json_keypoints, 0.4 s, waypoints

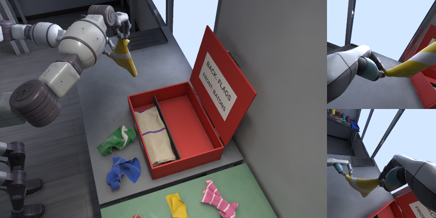R 861 75 410, 10 10 -99, 68 71 15, 0, tips 19 54 151, 28 68 155, 6 63 152. L 825 262 142, 43 -71 -56, -89 -42 -15, 0, tips 21 -52 154, 29 -66 156, 6 -59 154. Base. Camera 691 -1050 1254, 20 59 -78, 95 -32 0
{"right": {"points": [849.2, 63.0, 528.5, 854.6, 68.3, 408.3, 868.3, 82.6, 411.2], "thumb": [19.1, 54.3, 151.1], "index": [28.3, 67.6, 154.6], "middle": [6.4, 63.3, 152.1]}, "left": {"points": [773.9, 346.4, 209.6, 816.5, 257.5, 140.4, 834.4, 266.0, 143.4], "thumb": [21.2, -52.0, 153.5], "index": [29.4, -65.8, 155.5], "middle": [6.2, -59.0, 153.6]}, "base": [0.0, 0.0, 0.000]}

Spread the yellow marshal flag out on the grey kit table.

{"right": {"points": [859.0, 41.3, 497.5, 859.7, 57.1, 378.1, 875.8, 68.5, 381.4], "thumb": [24.7, 76.8, 140.8], "index": [28.7, 47.3, 145.5], "middle": [6.8, 58.2, 149.6]}, "left": {"points": [797.2, 373.8, 246.9, 828.9, 296.4, 160.3, 847.6, 302.9, 163.6], "thumb": [25.5, -84.3, 139.1], "index": [28.6, -43.0, 144.8], "middle": [6.9, -50.8, 148.9]}, "base": [-0.2, 0.6, 0.000]}
